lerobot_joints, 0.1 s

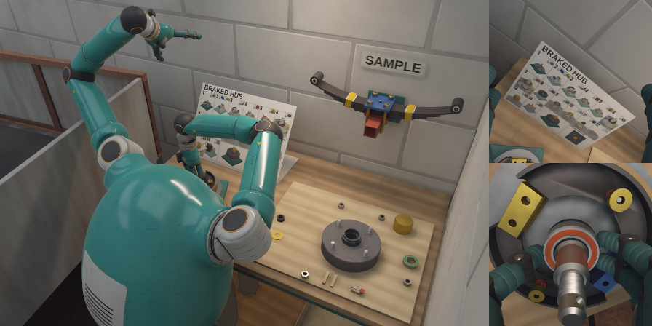R joints 123 2 -81 83 -79 81 33, 288 216 89, 1 0 -100, -30 -95 0, 45, tips 0 -32 146, 12 31 147, -12 30 147. L joints 143 99 -64 116 -90 106 2, 410 352 508, 76 21 -61, 54 -72 43, 126, tips 0 75 145, 12 -74 147, -12 -74 147. Torso joints 449. Base. Camera -410 -679 1010, 58 54 -61, 66 -75 -4
{"right_j1.pos": 122.8, "right_j2.pos": 1.8, "right_j3.pos": -80.8, "right_j4.pos": 82.6, "right_j5.pos": -78.9, "right_j6.pos": 80.7, "right_j7.pos": 32.9, "right_grip.pos": 35, "right_thumb_x.pos": 0.0, "right_thumb_y.pos": -31.5, "right_thumb_z.pos": 145.5, "right_index_x.pos": 11.5, "right_index_y.pos": 30.8, "right_index_z.pos": 146.8, "right_middle_x.pos": -11.5, "right_middle_y.pos": 29.7, "right_middle_z.pos": 146.7, "left_j1.pos": 143.1, "left_j2.pos": 98.6, "left_j3.pos": -64.2, "left_j4.pos": 115.9, "left_j5.pos": -90.2, "left_j6.pos": 106.0, "left_j7.pos": 1.7, "left_grip.pos": 100, "left_thumb_x.pos": 0.0, "left_thumb_y.pos": 75.1, "left_thumb_z.pos": 145.4, "left_index_x.pos": 11.5, "left_index_y.pos": -74.1, "left_index_z.pos": 146.5, "left_middle_x.pos": -11.5, "left_middle_y.pos": -74.1, "left_middle_z.pos": 146.5, "t1.pos": 448.5, "forward.pos": 0.0, "left.pos": 0.0, "turn_left.pos": 0.0}

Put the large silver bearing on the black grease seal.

{"right_j1.pos": 122.7, "right_j2.pos": 1.8, "right_j3.pos": -80.9, "right_j4.pos": 82.7, "right_j5.pos": -79.0, "right_j6.pos": 80.5, "right_j7.pos": 32.9, "right_grip.pos": 38, "right_thumb_x.pos": 0.0, "right_thumb_y.pos": -34.1, "right_thumb_z.pos": 145.5, "right_index_x.pos": 11.5, "right_index_y.pos": 33.3, "right_index_z.pos": 146.9, "right_middle_x.pos": -11.5, "right_middle_y.pos": 32.2, "right_middle_z.pos": 146.8, "left_j1.pos": 143.2, "left_j2.pos": 98.7, "left_j3.pos": -64.2, "left_j4.pos": 115.8, "left_j5.pos": -90.2, "left_j6.pos": 106.0, "left_j7.pos": 1.7, "left_grip.pos": 100, "left_thumb_x.pos": 0.0, "left_thumb_y.pos": 75.2, "left_thumb_z.pos": 145.4, "left_index_x.pos": 11.5, "left_index_y.pos": -74.1, "left_index_z.pos": 146.5, "left_middle_x.pos": -11.5, "left_middle_y.pos": -74.1, "left_middle_z.pos": 146.5, "t1.pos": 448.4, "forward.pos": 0.0, "left.pos": 0.0, "turn_left.pos": 0.0}
